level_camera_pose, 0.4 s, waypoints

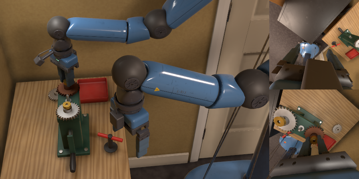R -235 900 997, 0 100 0, -74 0 67, 25. L -9 752 611, 0 100 0, -58 0 81, 94. Base. Camera 1142, 0 69 73, 100 -1 0
R441725499500600500426500567025 L498688403500600500442500581094 B500500500

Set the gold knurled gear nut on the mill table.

R441725499500600500401500488000
